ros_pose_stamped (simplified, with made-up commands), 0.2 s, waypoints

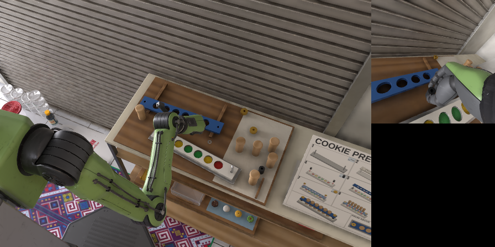R 470 -339 70, 16 13 -98, 59 -81 -1, 15, tips 15 30 124, 23 61 126, 6 60 125, -10 41 60. Base. Camera -167 -565 1210, 49 19 -85, 30 -95 -4
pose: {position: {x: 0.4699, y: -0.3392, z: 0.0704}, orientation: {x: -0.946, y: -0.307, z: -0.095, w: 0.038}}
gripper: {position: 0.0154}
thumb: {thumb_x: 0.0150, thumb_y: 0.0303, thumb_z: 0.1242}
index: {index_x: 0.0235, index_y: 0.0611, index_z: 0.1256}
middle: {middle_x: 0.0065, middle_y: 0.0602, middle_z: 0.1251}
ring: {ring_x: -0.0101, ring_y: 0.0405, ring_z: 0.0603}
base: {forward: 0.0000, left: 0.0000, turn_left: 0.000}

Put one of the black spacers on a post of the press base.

pose: {position: {x: 0.4634, y: -0.2938, z: 0.0897}, orientation: {x: -0.926, y: -0.364, z: -0.089, w: 0.047}}
gripper: {position: 0.0003}
thumb: {thumb_x: 0.0150, thumb_y: 0.0363, thumb_z: 0.1232}
index: {index_x: 0.0229, index_y: 0.0579, index_z: 0.1247}
middle: {middle_x: 0.0065, middle_y: 0.0572, middle_z: 0.1241}
ring: {ring_x: -0.0101, ring_y: 0.0415, ring_z: 0.0591}
